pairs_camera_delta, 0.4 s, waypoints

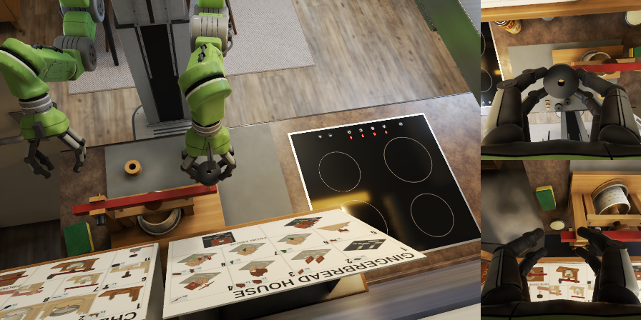R -430 15 802, 7 85 53, 97 -19 17, 50, tips 18 -33 147, 18 33 147, -18 33 147, -18 -33 146. L -74 26 783, -5 62 78, -99 8 -12, 40, tips 19 29 146, 18 -28 146, -18 -27 146, -18 28 146. Base. Camera 1057, 9 -39 -91

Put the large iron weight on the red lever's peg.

R: position x=+0 y=-2 z=+0 grip=+1 thumb thumb_x=+0 thumb_y=+0 thumb_z=+0 index index_x=+0 index_y=+0 index_z=+0 middle middle_x=+0 middle_y=+0 middle_z=+0 ring ring_x=+0 ring_y=+0 ring_z=+0 | L: position x=+1 y=+8 z=+3 rotation rx=+2.6 ry=-0.6 rz=+0.5 grip=-15 thumb thumb_x=+0 thumb_y=-8 thumb_z=-1 index index_x=+0 index_y=+13 index_z=-3 middle middle_x=+0 middle_y=+10 middle_z=-2 ring ring_x=+0 ring_y=-12 ring_z=-3 | base forward=+0 left=+0 turn_left=+0.0
